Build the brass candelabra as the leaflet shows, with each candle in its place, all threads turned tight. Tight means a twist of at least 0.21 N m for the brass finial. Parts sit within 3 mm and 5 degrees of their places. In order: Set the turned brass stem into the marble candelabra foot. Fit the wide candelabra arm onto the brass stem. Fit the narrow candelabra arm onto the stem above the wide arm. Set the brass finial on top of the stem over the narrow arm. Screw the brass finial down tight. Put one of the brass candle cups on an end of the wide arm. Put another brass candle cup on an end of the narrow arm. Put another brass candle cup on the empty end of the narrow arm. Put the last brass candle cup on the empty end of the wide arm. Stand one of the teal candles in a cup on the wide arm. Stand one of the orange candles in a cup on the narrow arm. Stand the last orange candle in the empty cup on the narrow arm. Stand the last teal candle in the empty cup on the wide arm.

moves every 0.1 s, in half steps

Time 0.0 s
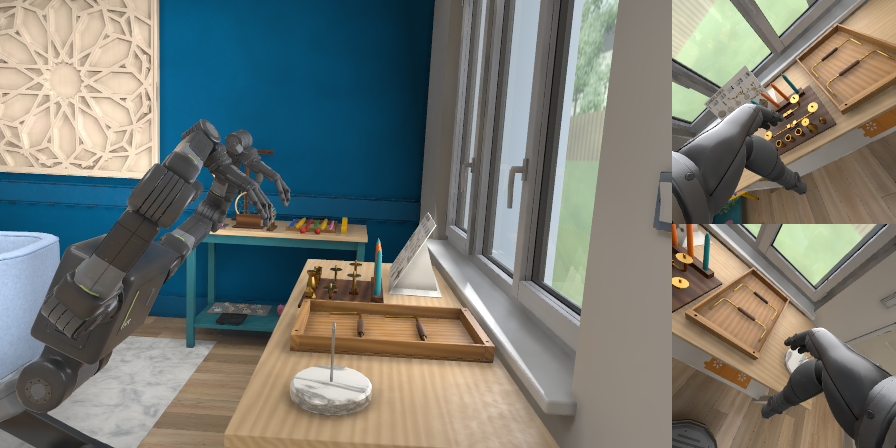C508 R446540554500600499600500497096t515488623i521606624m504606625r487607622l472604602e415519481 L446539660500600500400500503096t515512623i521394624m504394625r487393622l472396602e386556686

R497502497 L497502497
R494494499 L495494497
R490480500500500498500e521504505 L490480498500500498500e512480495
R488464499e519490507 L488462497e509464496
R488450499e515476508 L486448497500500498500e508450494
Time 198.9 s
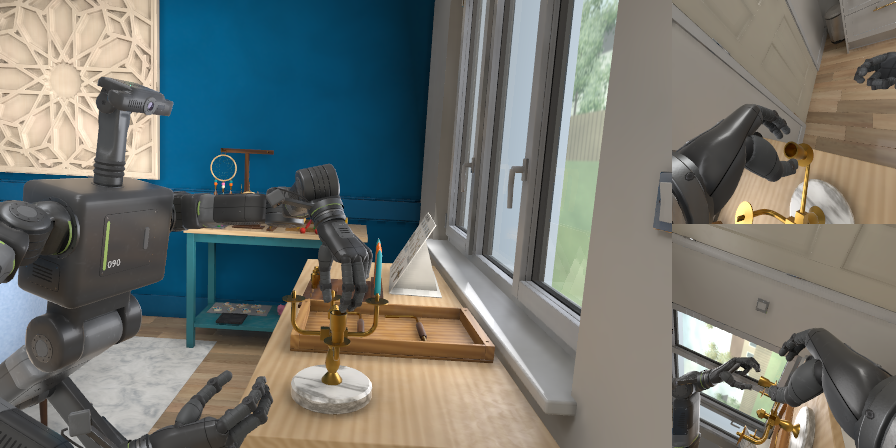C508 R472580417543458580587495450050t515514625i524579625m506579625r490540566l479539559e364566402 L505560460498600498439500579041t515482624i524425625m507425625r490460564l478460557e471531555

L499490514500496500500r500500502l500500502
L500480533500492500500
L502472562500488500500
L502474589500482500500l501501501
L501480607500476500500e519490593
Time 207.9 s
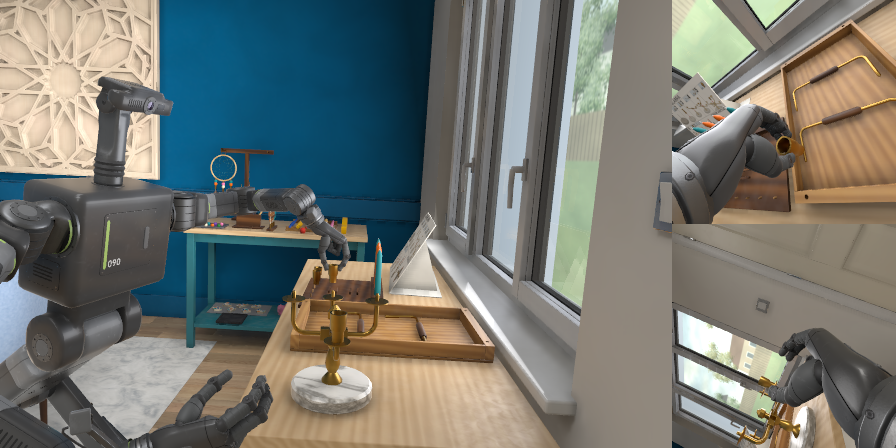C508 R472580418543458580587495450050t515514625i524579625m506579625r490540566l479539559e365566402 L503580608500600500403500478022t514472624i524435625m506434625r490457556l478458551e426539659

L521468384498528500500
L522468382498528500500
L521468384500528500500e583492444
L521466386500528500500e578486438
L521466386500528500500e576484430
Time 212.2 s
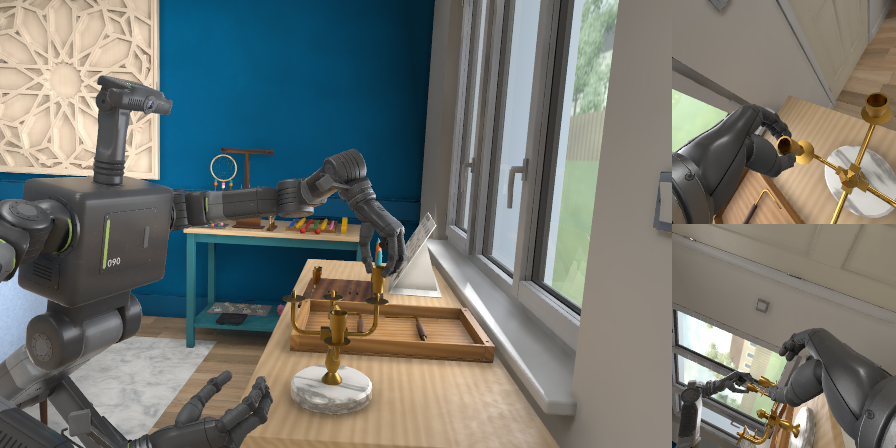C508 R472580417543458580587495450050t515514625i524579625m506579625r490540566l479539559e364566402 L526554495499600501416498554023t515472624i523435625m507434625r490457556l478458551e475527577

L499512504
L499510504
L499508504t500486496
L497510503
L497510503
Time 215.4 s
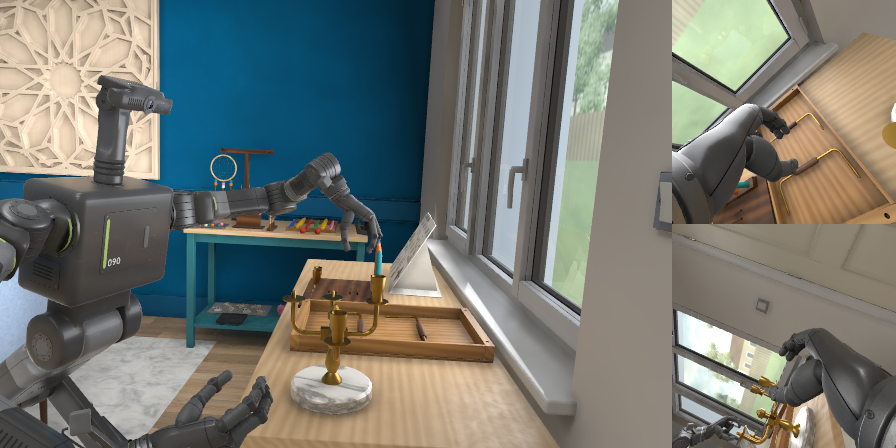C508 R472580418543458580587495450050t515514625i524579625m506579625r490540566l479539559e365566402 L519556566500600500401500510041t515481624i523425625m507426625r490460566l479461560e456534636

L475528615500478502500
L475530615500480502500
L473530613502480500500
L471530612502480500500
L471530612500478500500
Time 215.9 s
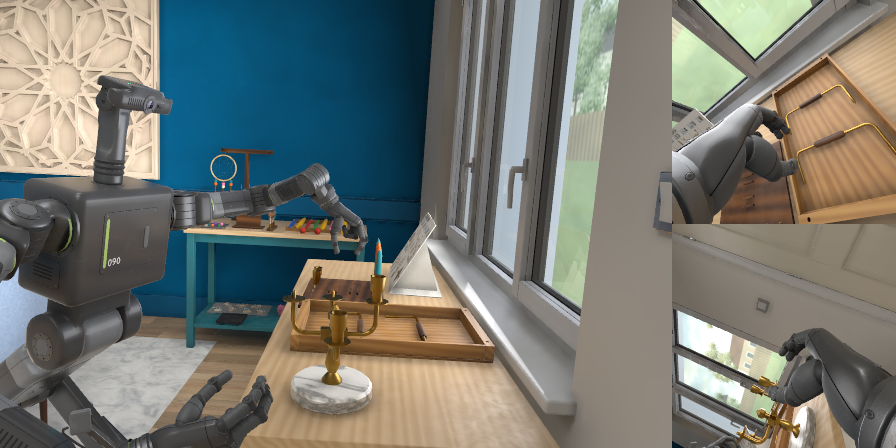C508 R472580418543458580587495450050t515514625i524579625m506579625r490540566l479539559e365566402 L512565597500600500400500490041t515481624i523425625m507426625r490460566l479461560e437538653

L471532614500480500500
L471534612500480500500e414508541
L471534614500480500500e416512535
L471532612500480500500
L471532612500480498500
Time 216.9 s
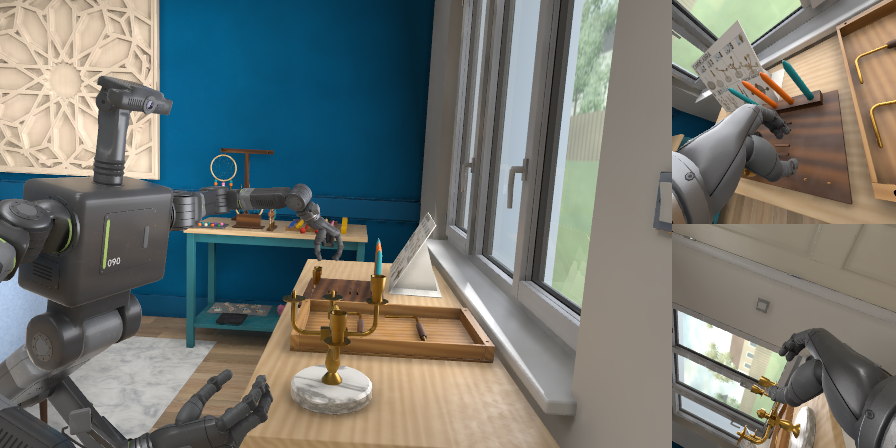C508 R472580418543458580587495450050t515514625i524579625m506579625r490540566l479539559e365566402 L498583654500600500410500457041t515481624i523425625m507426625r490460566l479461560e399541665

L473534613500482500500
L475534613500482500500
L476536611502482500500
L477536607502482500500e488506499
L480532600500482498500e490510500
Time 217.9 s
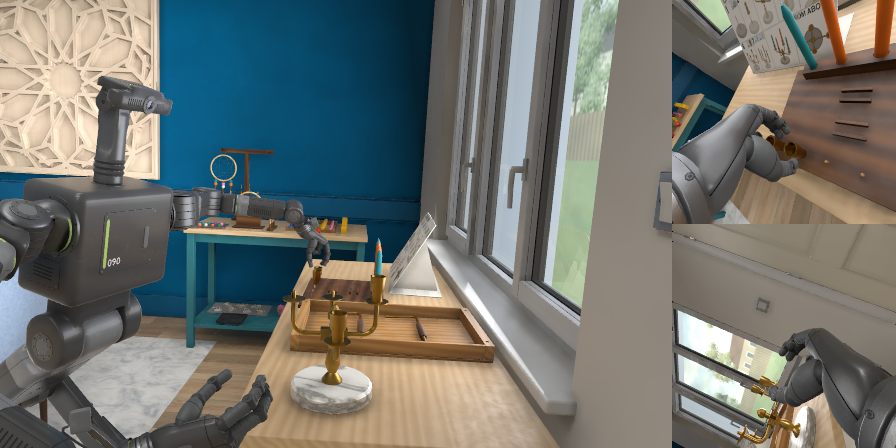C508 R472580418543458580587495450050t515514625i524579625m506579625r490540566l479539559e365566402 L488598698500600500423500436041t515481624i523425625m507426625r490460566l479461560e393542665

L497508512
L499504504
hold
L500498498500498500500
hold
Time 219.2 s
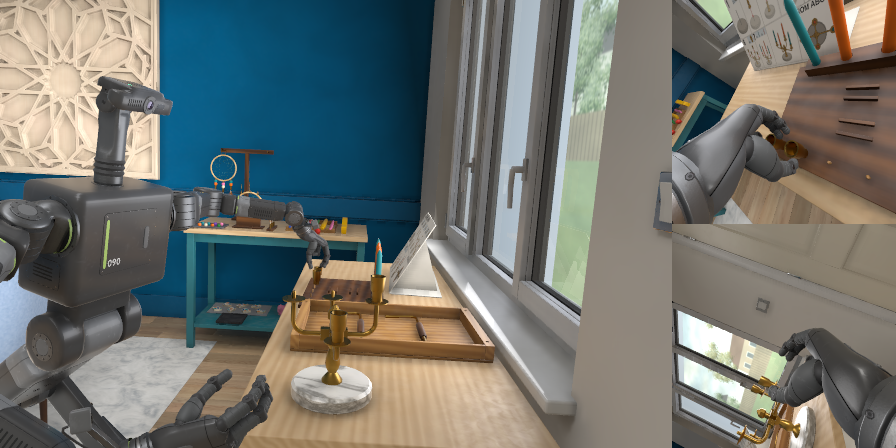C508 R472580418543458580587495450050t515514625i524579625m506579625r490540566l479539559e365566402 L488600700500600500424500435041t515481624i523425625m507426625r490460566l479461560e393542665

hold
L500514500t500496500i500504500m500504500
L500530500t500490500i500509500m500509500
L500536500t500488500i500512500m500512500
L500526500t500489500i500512500m500512500
L500512498t500500499i500501500m499500500
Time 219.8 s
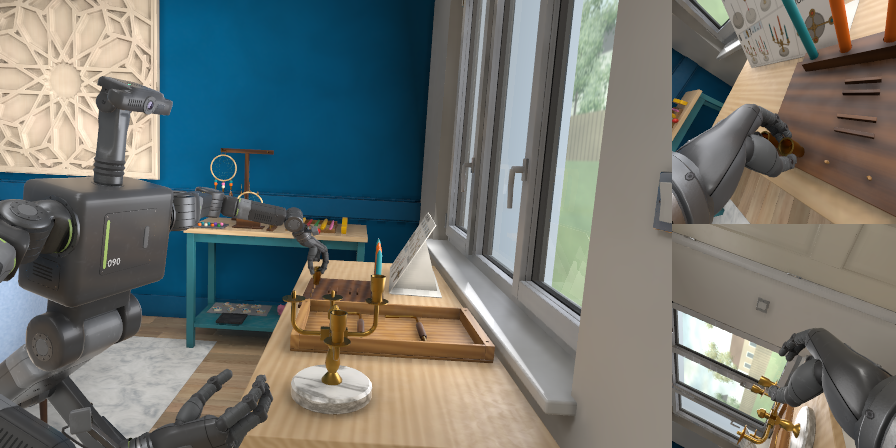C508 R472580418543458580587495450050t515514625i524579625m506579625r490540566l479539559e365566402 L488606700500600500424500435024t515474625i524435626m507435626r490460566l479461560e395542665

Lt501494498i500499499m499501498r500500499l500500499
L499502498t502487496i499501498m499503497r500500497l500500497
Lt502485496i499505498m500506497
Lr500500497
Lt501487497i499507499m500508498r500500497l501499498
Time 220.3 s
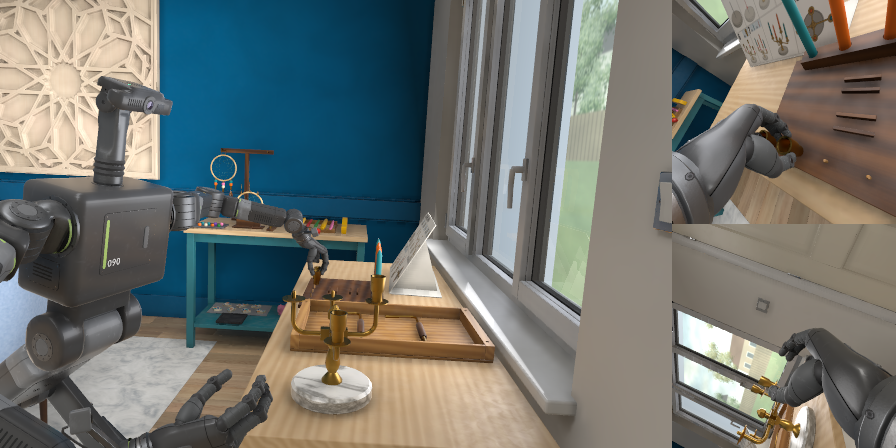C508 R472580418543458580587495450050t515514625i524579625m506579625r490540566l479539559e365566402 L488607700500600500424500435023t515472624i524434625m506434625r490460563l479461557e395542665

Ll501499498
Lr500500497l501499498
Lr500500497l500500498
hold
Lt500486496i499506498r500499497l500500498
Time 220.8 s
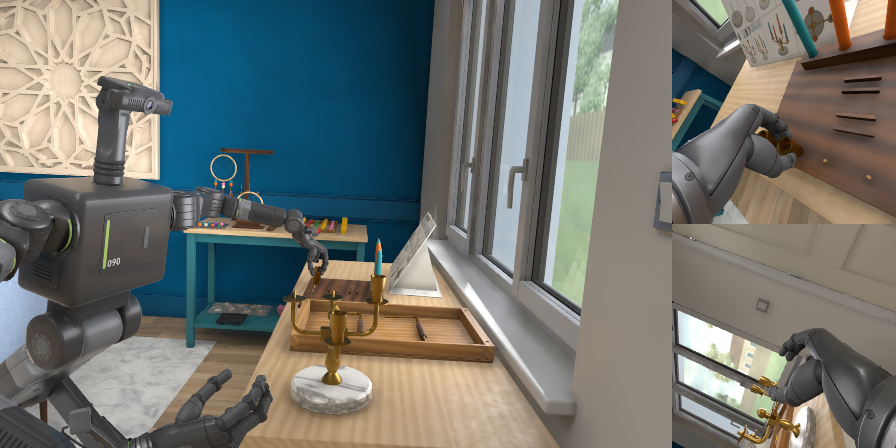C508 R472580418543458580587495450050t515514625i524579625m506579625r490540566l479539559e365566402 L488607700500600500424500435023t515472624i523435625m506434625r490460559l479460554e395542665

L500490498
L501474496
L502462484500502500500t500491498i500504499m500505498r499499499l500499499
L501460461500506500500l500499499
L504462433500510500500r500499499l500499499e482500500
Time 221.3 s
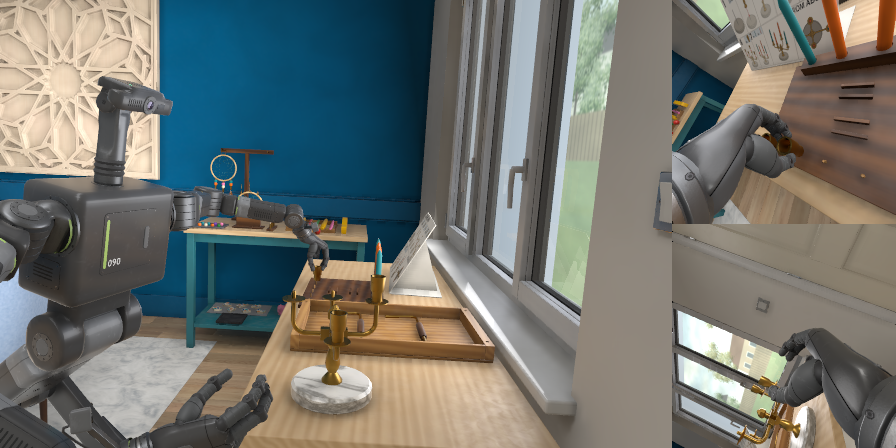C508 R472580418543458580587495450050t515514625i524579625m506579625r490540566l479539559e365566402 L488601697500600500423500436023t515472624i524435625m506434625r490459557l478459552e393541665

L506464405500514500500i499504499r500498499e480502499
L508464389500518500500t501488497i499505499m500506498
L507466383500520500500t501487496m500507497
L507466383500520500500t501486496i499506498
L506468380500522500500t501485496i499508498m500509497e508500500
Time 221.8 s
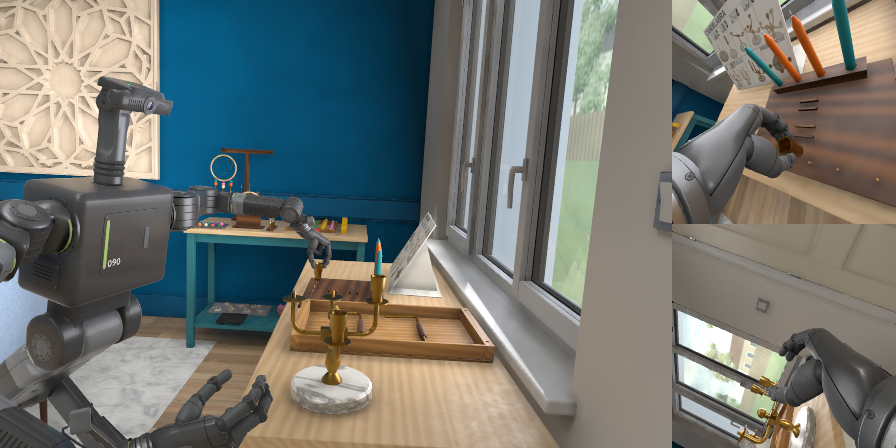C508 R472580418543458580587495450050t515514625i524579625m506579625r490540566l479539559e365566402 L490593671500600501415501448023t515472624i524435625m506434625r490457556l478458551e390540665

L506470378500524500500e512504501
L506470380498524500500e520502501
L506470380498524501500e526498502
L504470380498524501500t501487497i499506498m500507497e539498499
L502472379500526502500t501486496m500508497e541500499
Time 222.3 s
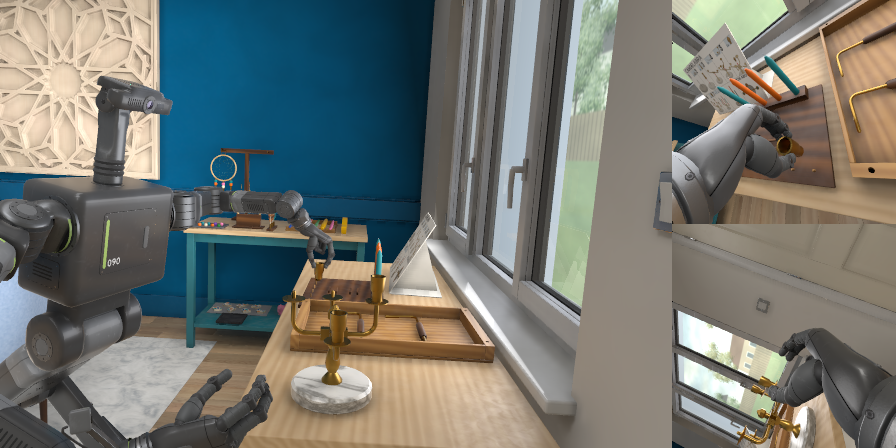C508 R472580418543458580587495450050t515514625i524579625m506579625r490540566l479539559e365566402 L492586641500600500406500466022t515472624i524435625m506434625r490457556l478458551e396541665

L501470381500528500500t501485496i498507498e550500496
L501472383500528500500e555498494
L501470381498528500500e564496490
L498470380500528500500e574496485
L498468380500528500500e578498482
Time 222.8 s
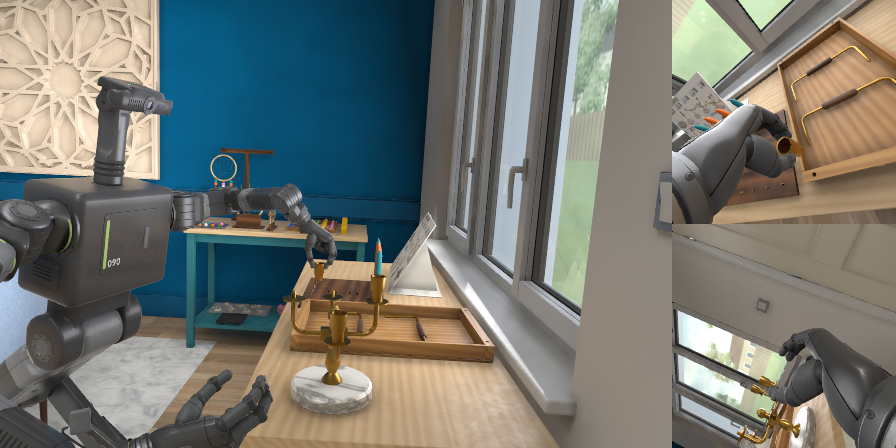C508 R472580418543458580587495450050t515514625i524579625m506579625r490540566l479539559e365566402 L493580614500600500401500487023t515472624i523435625m506435625r490457556l478458551e411540663

L498468380500528500500
L498468380498528500500
L493470381498528500500
L491468381500528502500
L493468383500528500500e593486448
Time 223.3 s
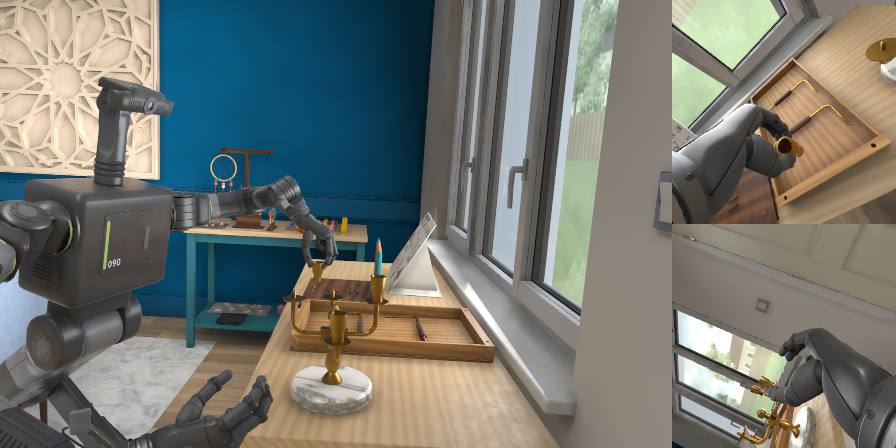C508 R472580418543458580587495450050t515514625i524579625m506579625r490540566l479539559e364566402 L492572582500600500401500513023t515472624i523435625m506435625r490457556l478458551e434539655

L491468383500528500500e590482439
L489468382498528500500e586478430
L488468384500526500500e583480425
L488466384498526500500e577478418
L488466384498524500500e570472414
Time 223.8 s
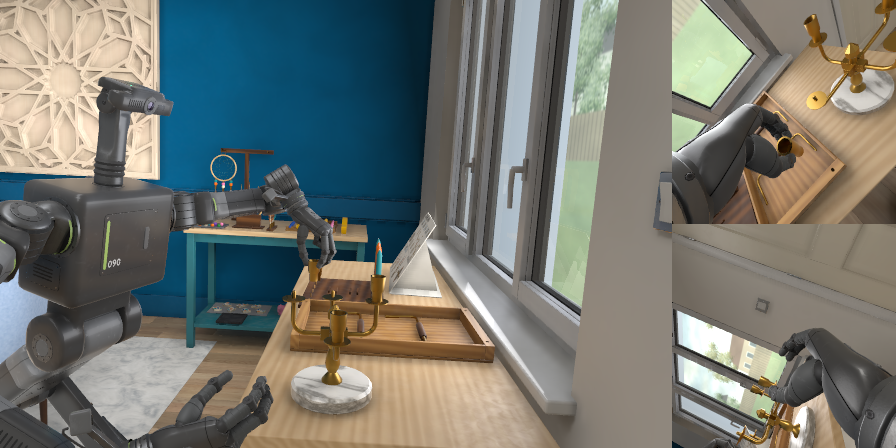C508 R472580418544458580587495450050t515514625i524579625m506579625r490540566l479539559e364566402 L491564552500600500407500536023t515472624i523435625m506435625r490457556l478458551e455534638

L486468386498524500500
L485468383500524500500t501487497i499506499m500507498
L485468383500524500500
L485468383498522500500
L484470387498520500500i499506498
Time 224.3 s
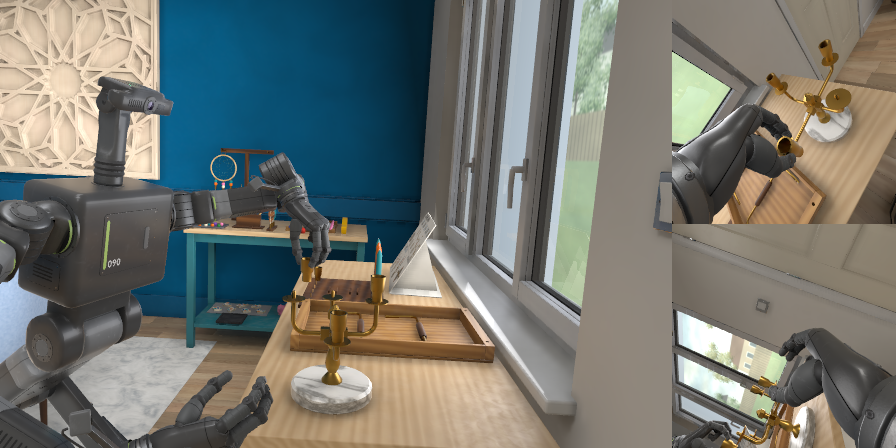C508 R472580417544458580587495450050t515514625i524579625m506579625r490540566l479539559e364566402 L488558526500600500415500553023t515472624i523435626m506434625r490457556l478458551e470528613

L483472391498520500500e525476403
L484476402498518500500t501485496i499507498m500509497e517478412
L487482417498514500500e510482422
L491488434500510500500t501487496i499506498m500507497
L493490451498506500500t501487497
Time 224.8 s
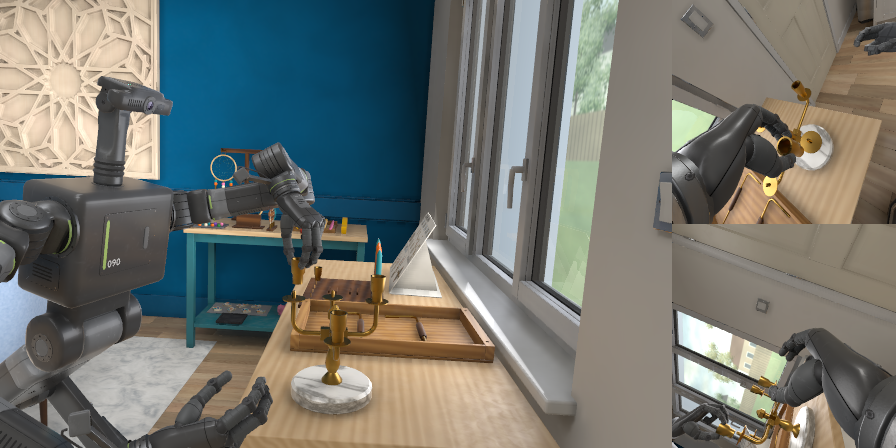C508 R472580417543458580587495450050t515514625i524579625m506579625r490540566l479539559e364566402 L485552499500600500424499565023t515472624i523435625m506435625r490457556l478458551e474523592

L495496468499504498500
L496502481498504500500
L498502491
hold
L498498501
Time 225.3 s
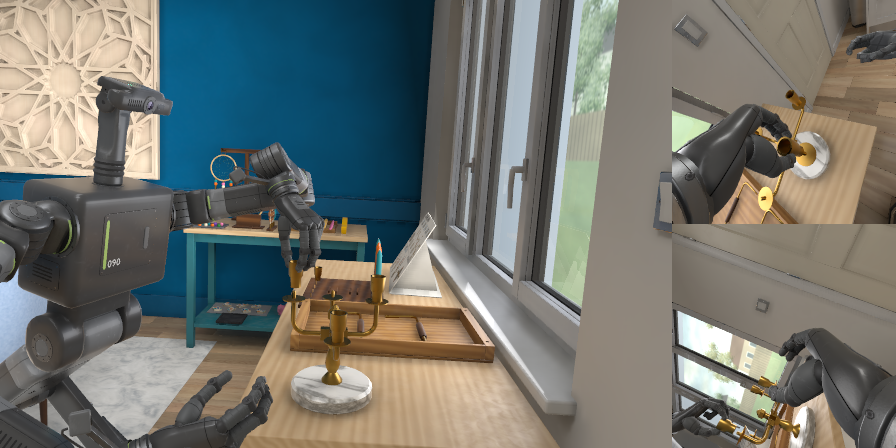C508 R472580417543458580587495450050t515514625i524579625m506579625r490540566l479539559e364566402 L484552493500600500426500567023t515473624i523436625m506435625r490457556l478458551e475523587

hold
hold
hold
hold
L499498506
L498498508
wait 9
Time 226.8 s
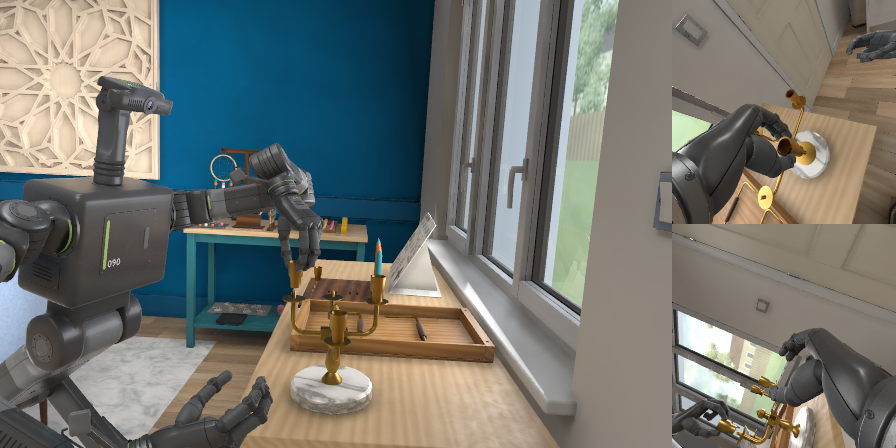C508 R472580417543458580587495450050t515514625i524579625m506579625r490540566l479539559e364566402 L484553494500600500426500567023t515473624i523436625m506435625r490457556l478458551e475523588

L498502501502500500500
L496506499
L496508499
L498510501
L499510504
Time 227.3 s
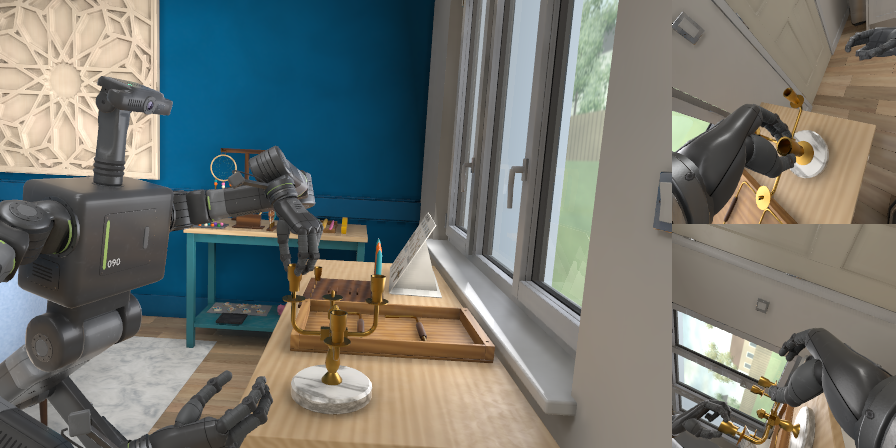C508 R472580417543458580587495450050t515514625i524579625m506579625r490540566l479539559e364566402 L484555493499600501426499567023t515473624i523436625m506435625r490457556l478458551e475524587

L499510504
L499510504
L499510504
L500510502
L500510502
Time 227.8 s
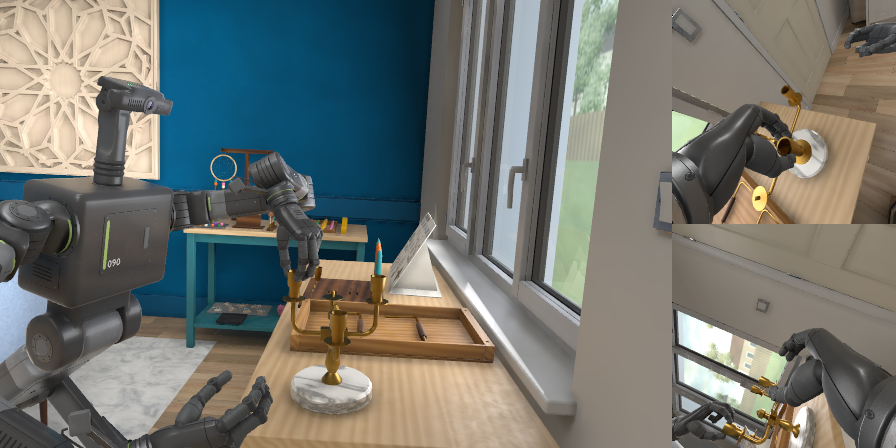C508 R472580417543458580587495450050t515514625i524579625m506579625r490540566l479539559e364566402 L484557494499600501426499567023t515473624i523436625m506435625r490457556l478458551e475526587

L498510501
L499506504
hold
L499502504t502484496m500508498
Lm500508497
hold
Lt501491498i499504499m500505498
L500500502t500499500i500501500m500501500
L500498502t500501500i500499500m500499500
L499496504t500501500i500498500m500498500
L497490503t500502500i500497500m500497500
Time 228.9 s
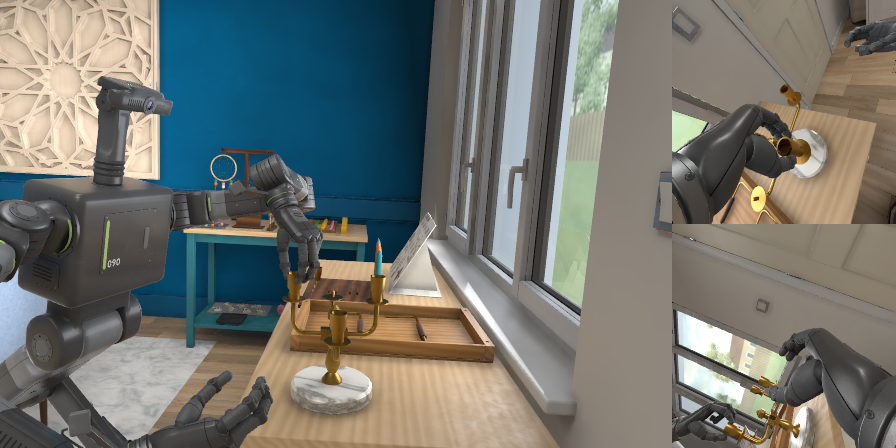C508 R472580417543458580587495450050t515514625i524579625m506579625r490540566l479539559e364566402 L484559493499600501426499567026t515475625i523434625m507433625r490457556l478458551e475526587

L497474503t500502500i500497500m500497500
L498464501t500507500i500493500m500493500r500501502l500501501
L500464502t500506500r500502506l500500503
L500472502i500495500r500501505l500501504
Lr500501503
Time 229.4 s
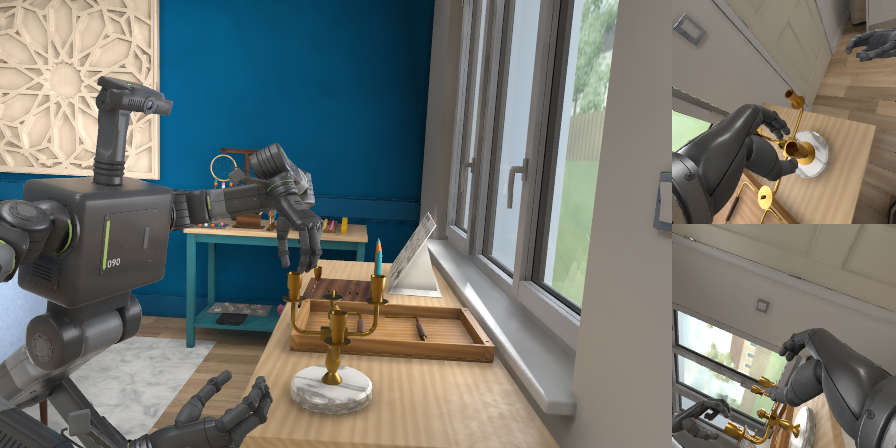C508 R472580417543458580587495450050t515514625i524579625m506579625r490540566l479539559e364566402 L484552493499600501426499567040t514481625i523426625m507426625r490459560l478459554e475523587

Lr500500502l501502505
Lr500500502
Lr500500502
L499496506r500500502
L504490519500496500500r500500502l500500501
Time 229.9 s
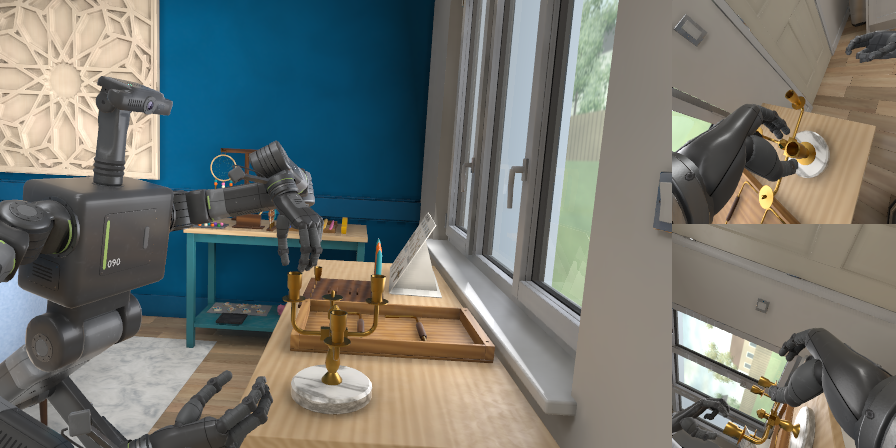C508 R472580417543458580587495450050t515514625i524579625m506579625r490540566l479539559e364566402 L484552494499600501426499567041t514482625i523426625m507425625r490459563l479461559e475523587

L511482540500490500500r500500502e495488528
L519480568500484500500e492486552
L523484594500478500500r500501501
L523494610500474500500
L522500616500472500500
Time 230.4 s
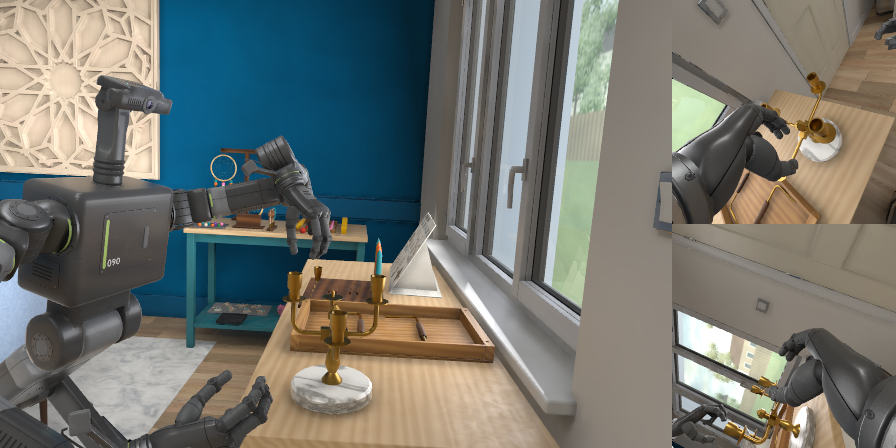C508 R472580418543458580587495450050t515514625i524579625m506579625r490540566l479539559e365566402 L488549511499600500417499556041t514482625i523426625m507425625r490460566l478461559e472522601

L519506618500472500500
L517508619500474500500
L513512618502474500500e461512594
L513514620502474500500
L511516618500474500500
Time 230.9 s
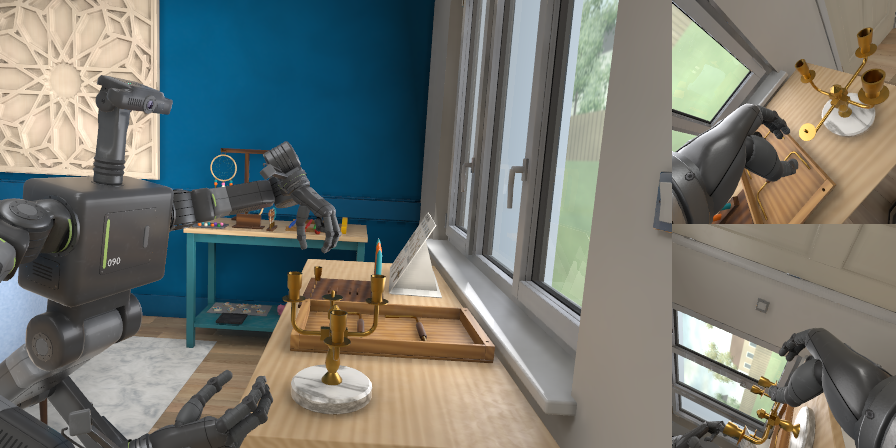C508 R472580417543458580587495450050t515514625i524579625m506579625r490540566l479539559e365566402 L492551540499600500406499535041t514482625i523426625m507425625r490460566l478461559e464526625

L511518620500474500500
L509518619502474500500
L507518619502474500500
L505520616500474500500
L503522618500474500500
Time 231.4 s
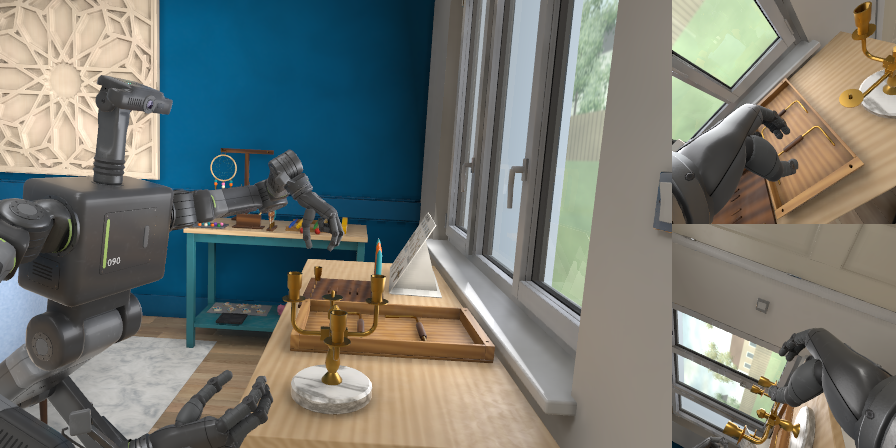C508 R472580418543458580587495450050t515514625i524579625m506579625r490540566l479539559e365566402 L494556570499600500401499513041t514482625i523426625m507425625r490460566l478461559e448533645

L501522617500476500500
L501522615502476500500
L501524615502476500500
L501524617500476498500
L499526617500476498500e415520537
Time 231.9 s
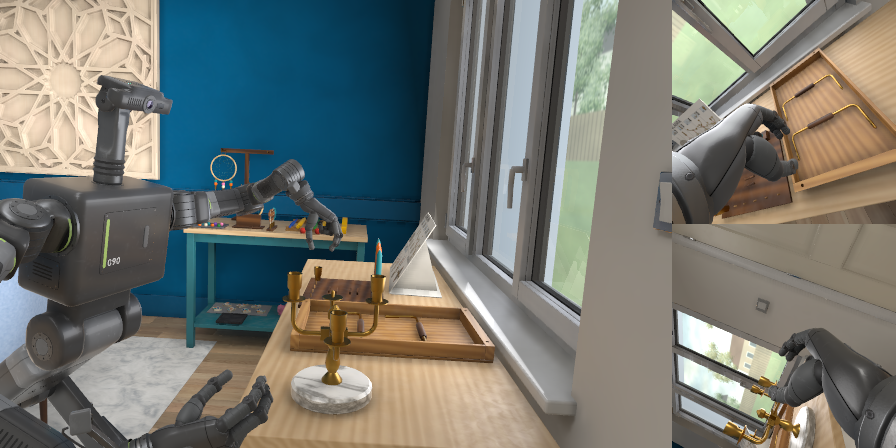C508 R472580418543458580587495450050t515514625i524579625m506579625r490540566l479539559e365566402 L494563599499600500400499492041t514482625i523426625m507425625r490460566l478461559e426538659

L499526617500476500500e421524531
L498528615500476500500
L498526615500476500500
L497530616502476499500
L498530615502476500500
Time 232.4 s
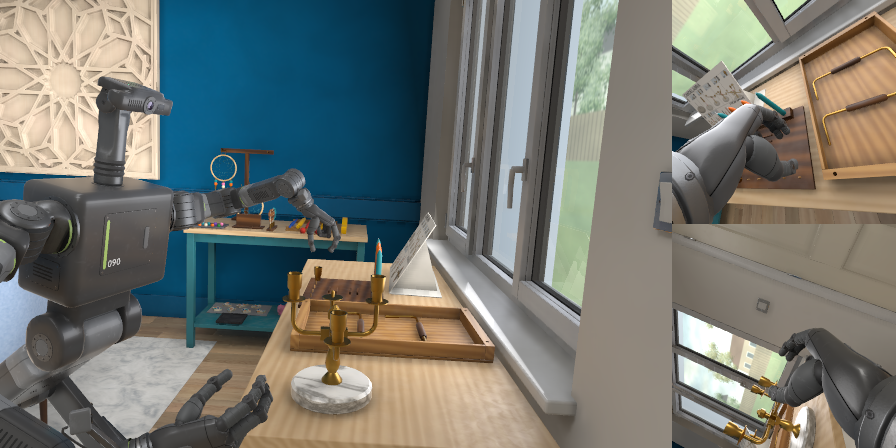C508 R472580418543458580587495450050t515514625i524579625m506579625r490540566l479539559e365566402 L494570628500600500404500472041t514482625i523426625m507425625r490460566l478461559e407542664

L498530615500476500500e445510507
L496530614500476500500e454512503
L496530614500478498500e458510502
L494532614502478499500e463506501
L494530612502478499500e475502500
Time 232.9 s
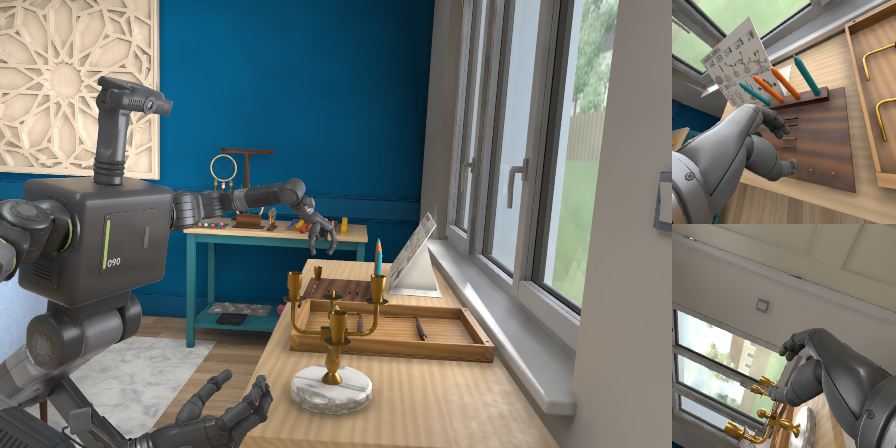C508 R472579418543458580587495450050t515514625i524579625m506579625r490540566l479539559e365566402 L493578656500600500411500454041t514482625i523426625m507425625r490460566l478461559e396544665

L494534614502476500500e482504500
L496532612500476500500
L494534612500478498500
L494534614500478498500
L492536611502478499500
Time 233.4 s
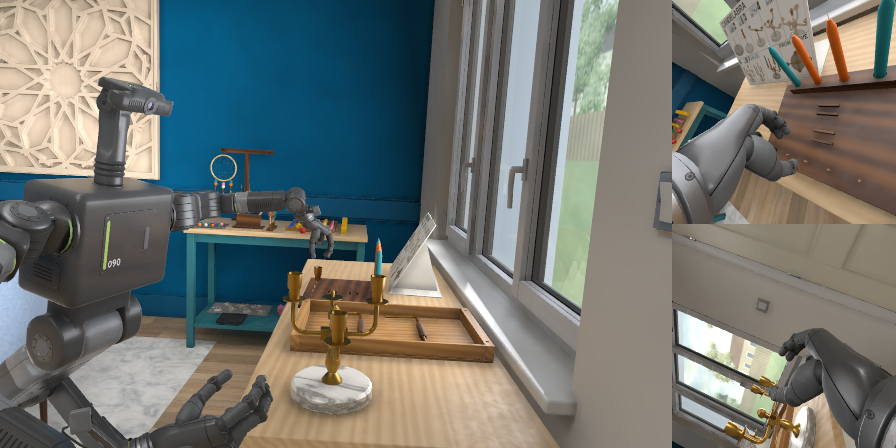C508 R472580418543458580587495450050t515514625i524579625m506579625r490540566l479539559e364566402 L491587685500600499422500437041t514482625i523426625m507425625r490460566l478461559e393544665

L494536605502478500500e516506500
L493536597502480500500
L497532583500482498500
L496528571500486498500
L498522551502490499500
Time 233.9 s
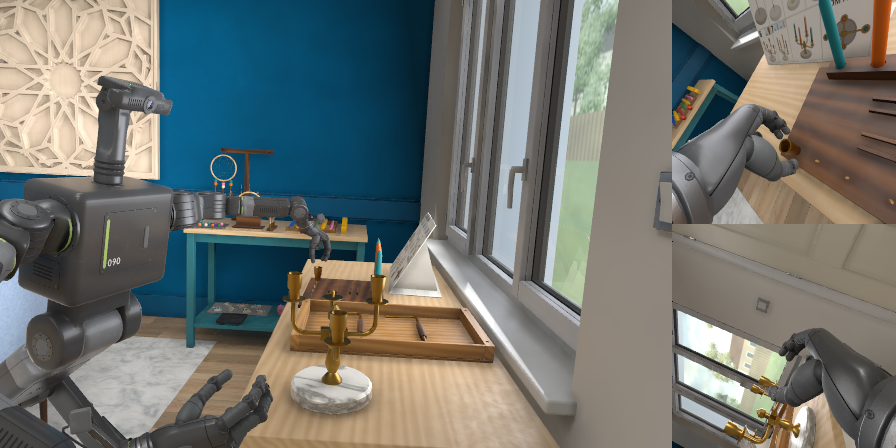C508 R472580418543459580587495450050t515514625i524579625m506579625r490540566l479539559e365566402 L489596709500600499434500425041t514482625i523426625m507425625r490460566l478461559e398545665

L498516534502492500500
L499512520
L499510512
L499506504
hold
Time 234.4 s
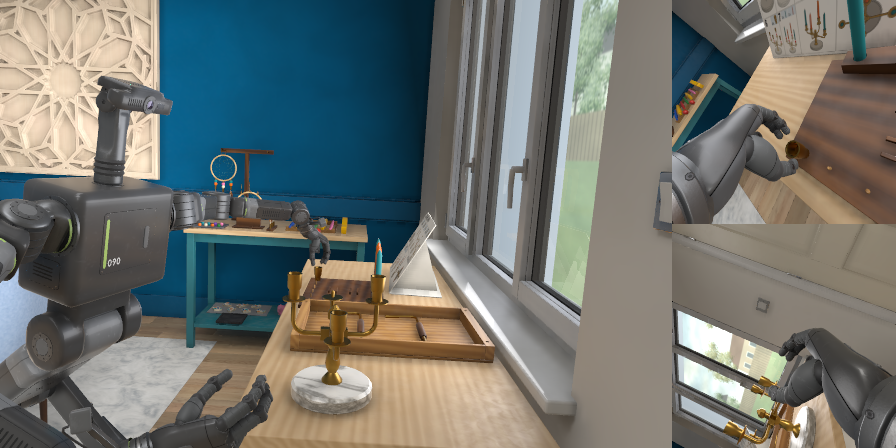C508 R472580418543459580587495450050t515514625i524579625m506579625r490540566l479539559e365566402 L489600714500600500436500423041t514482625i523426625m507425625r490460566l478461559e401545665

hold
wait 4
L499496496
L499496494
hold
hold
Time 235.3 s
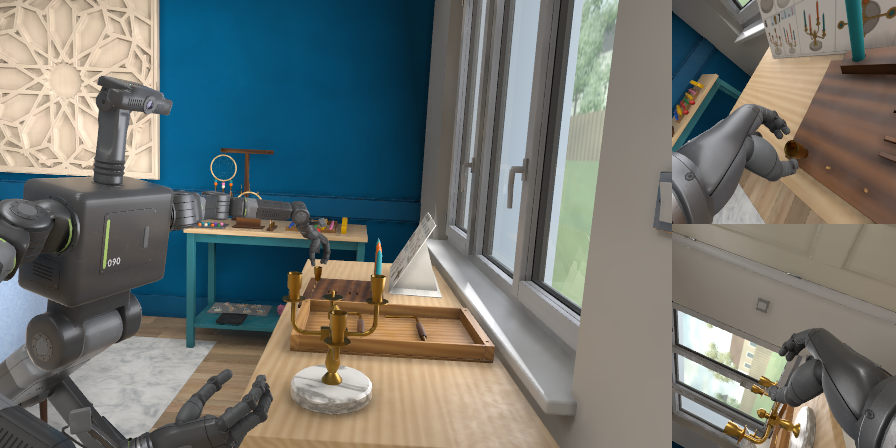C508 R472580418543458580587495450050t515514625i524579625m506579625r490540566l479539559e365566402 L489600714500600500436500423041t514482625i523426625m507425625r490460566l478461559e401545665

hold
L499514498t501495500i500503500m500504500
L499528498t501490500i500509500m500510500
L499534498t500487500i500511500m500512500
L500524498t500488500i500511500m500512500
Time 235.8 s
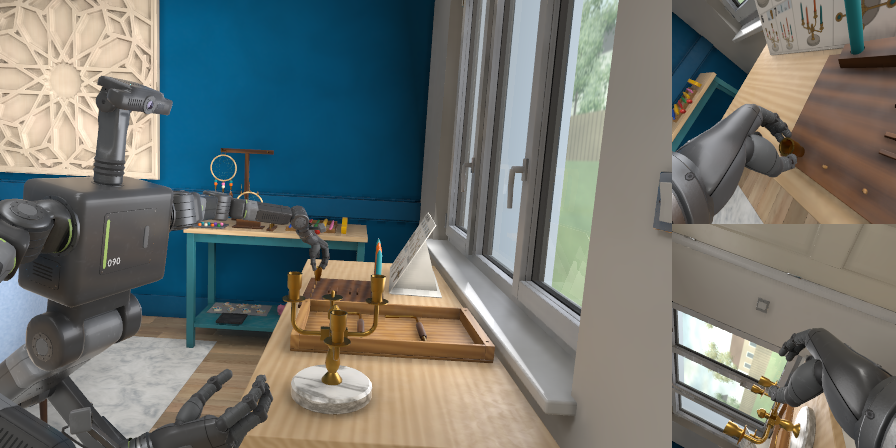C508 R472580418543459580587495450050t515514625i524579625m506579625r490540566l479539559e365566402 L489606714500600500436500423025t515474625i524434625m507434626r490460566l478461559e401545665

L500514498t500498499i500501500m499501499
L499506498t501492497i499500499m499503498r500500499l500500499
Lt502486495i499502498m499505496r500500497l501500497
Lt502485495i499505498m500507497
Lt502486496i499507498m500509497r500500497
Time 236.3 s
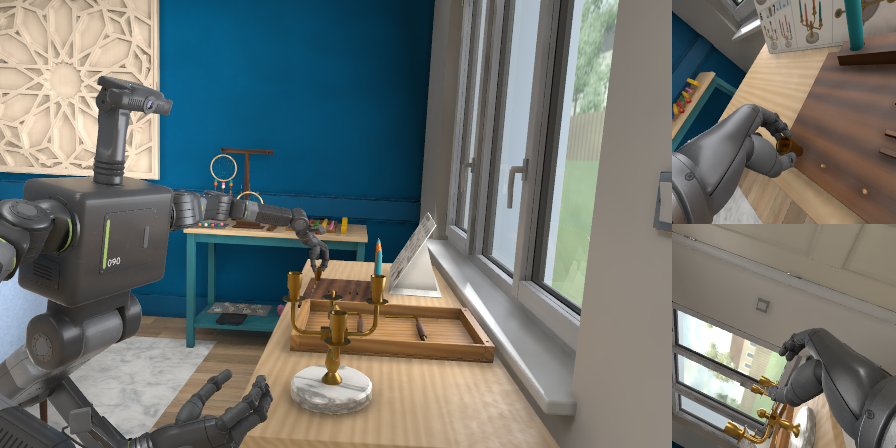C508 R472580418543458580587495450050t515514625i524579625m506579625r490540566l479539559e365566402 L489607714500600500436500423023t516471624i523434625m506434625r490460563l479461557e401545665

Lr500500497l501500498
Lt501487497l501500498
Lr500500497l500500498
Lr500500497l500500498
hold
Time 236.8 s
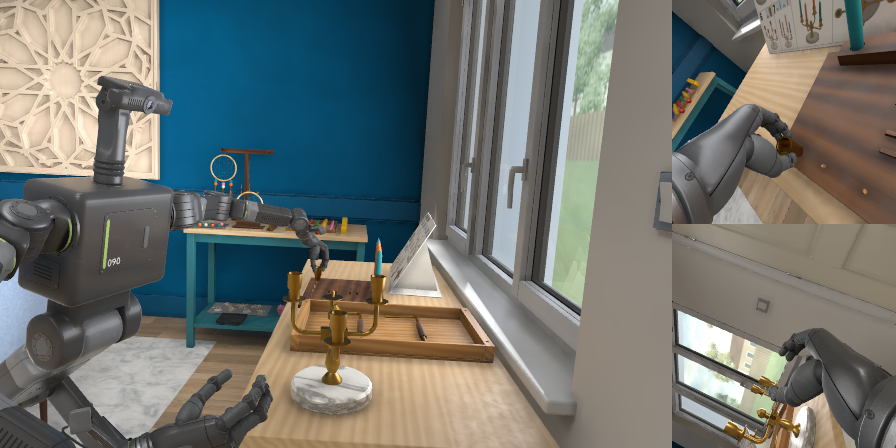C508 R472580418543458580587495450050t515514625i524579625m506579625r490540566l479539559e365566402 L489607714500600500436500423023t516472624i523434625m506434625r490460559l479461554e401545665

Lt500485496r500499498l500499498
L500488498
L500474498e498508501
L501462486t500486496r499499499l500499499e492504500
L502460466500502498500
L502464439500508500500
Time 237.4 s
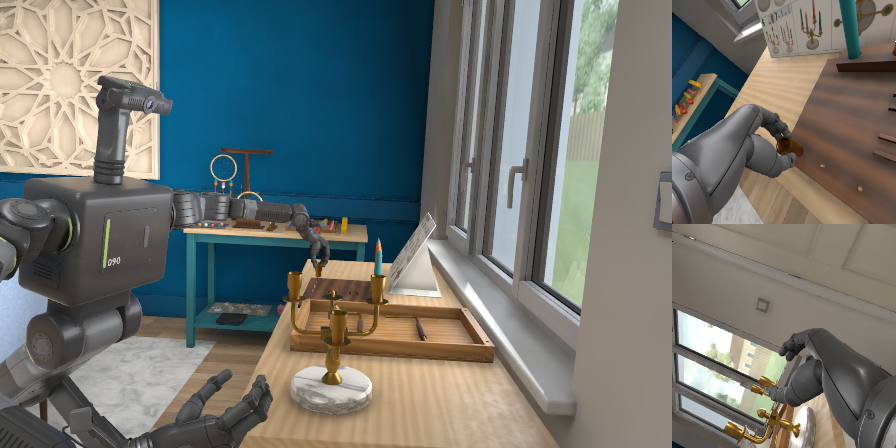C508 R472580418544459580587495450050t515514625i524579625m506579625r490540566l479539559e365566402 L489602711500600500436500423023t515472624i523434625m506434625r490459557l478459552e400545665

L504462413500512500500r500499499l500499499
L506466397500514500500
L506468386500516500500e477502501
L507468384500518500500e490506500
L509468385498520500500
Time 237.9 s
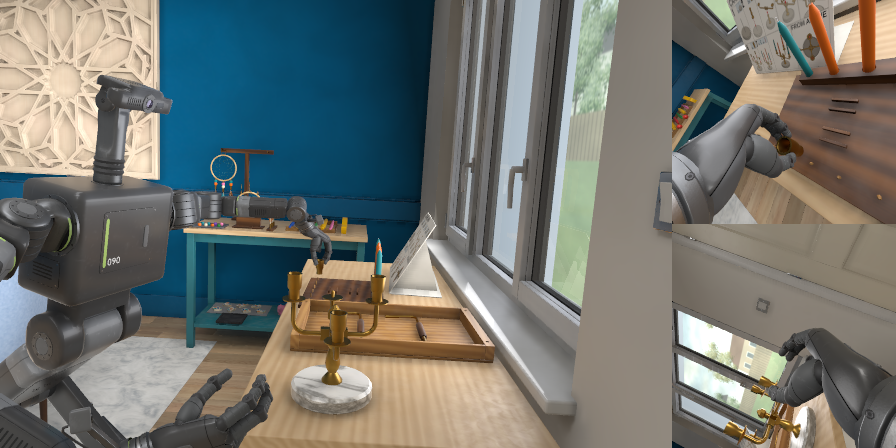C508 R472579418543458580587495450050t515514625i524579625m506579625r490540566l479539559e365566402 L491593686501600501427501432023t515472624i523434625m506434625r490458556l478458551e394545665

L509472385498520501500
L509470385498522501500
L507472383500524500500
L507474384500524500500e518498500
L507474384500524500500e529502499
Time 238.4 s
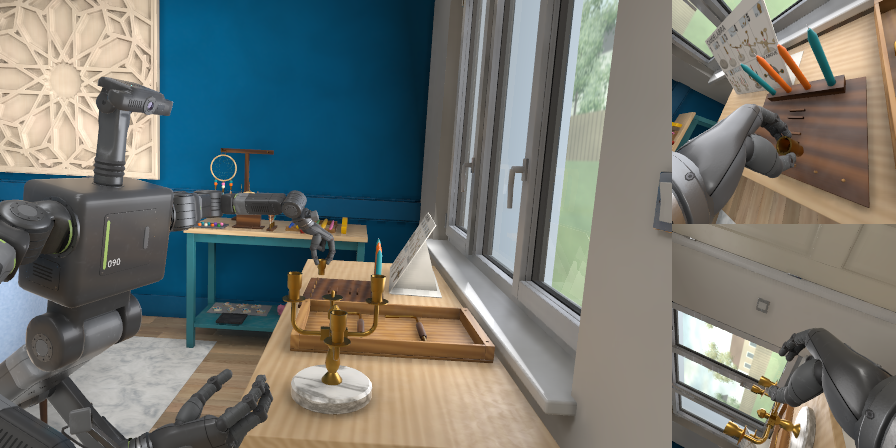C508 R472580418543458580587495450050t515514625i524579625m506579625r490540566l479539559e365566402 L493587658501600501415501447023t515472624i523434625m506434625r490458556l478458551e396544665

L509474385500526502500e533500500
L509474385500528502500e544496496
L509474385498528500500e547496495
L507474384498528500500
L506472386498528500500
